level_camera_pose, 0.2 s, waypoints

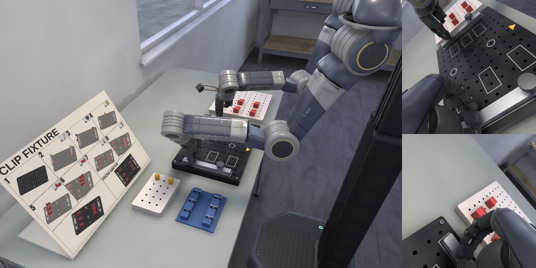R 87 674 1064, 0 100 0, 1 0 100, 18, tips 14 30 124, 24 63 125, 6 62 124, -10 43 56, -22 42 51. L -21 675 783, -1 100 0, -33 -1 -94, 18, tips 15 -30 124, 24 -63 125, 6 -63 124, -10 -43 56, -22 -42 51. Base. Camera 709, 1 59 81, 100 -1 0
R522669516500600500501500600018t500500500i500500500m500500500r500500500l500500500 L495669446499600500467499406018t500500500i500500500m500500500r500500500l500500500 B500500500

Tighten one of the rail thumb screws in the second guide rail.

R522669516501600500524500597003t502508498i499497499m500497499r500499500 L495669446500600500446500416003t500494498i499503499m500502499
